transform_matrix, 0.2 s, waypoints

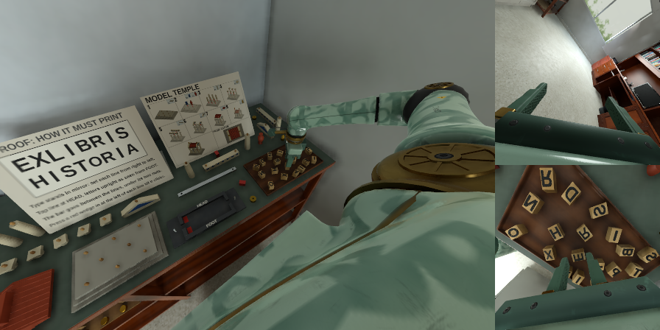R 369 -458 854, -1 0 -100, 75 -66 -1, 33. L -33 376 627, -91 34 -25, 10 75 65, 110. Base. Head -38 51. Camera 121 -47 1382, 49 -39 -78, -62 -79 0
right matrix: 0.663 0.749 -0.013 0.369 0.749 -0.663 0.000 -0.458 -0.009 -0.010 -1.000 0.854; gripper: 0.033
left matrix: -0.411 0.105 -0.906 -0.033 -0.565 0.751 0.343 0.376 0.716 0.652 -0.249 0.627; gripper: 0.110
base: 0.000 0.000 0.000
head: -0.663 0.893

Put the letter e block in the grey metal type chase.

right matrix: 0.663 0.749 -0.014 0.369 0.749 -0.663 -0.001 -0.458 -0.010 -0.010 -1.000 0.853
